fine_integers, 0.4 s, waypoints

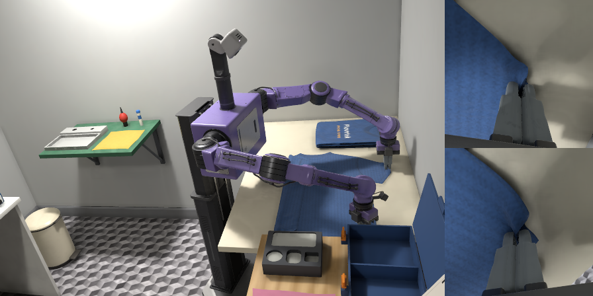R 602 -128 15, 0 0 -100, 84 -54 0, 4. L 623 365 15, 0 -1 -100, 98 21 0, 5. Base. Camera 826 -1363 1068, -47 76 -45, 88 44 -17
60210,-12788,1467,27553,15040,36,403,62300,36466,1454,19680,24420,-37,501,0,0,0

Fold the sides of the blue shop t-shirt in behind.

60010,-12615,1143,27562,15055,-3,601,62294,36478,1034,19704,24447,-83,648,13,0,-1
